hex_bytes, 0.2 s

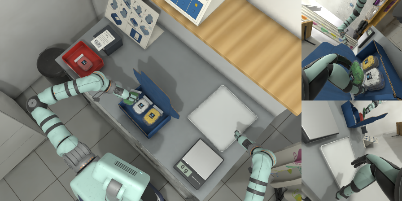R 394 1397 266, 29 90 31, -72 0 69, 78, tips 13 -6 104, 18 85 105, 4 85 105. L -147 1376 471, 32 95 5, -89 28 36, 59, tips 12 -3 105, 18 -76 106, 4 -75 105. Base. Camera 1511, -3 95 32, 100 3 0

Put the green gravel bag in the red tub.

80080080080080080006F80080080080080080080080080071DA0C7AB73577766C72A800800800800800800800800800800800800
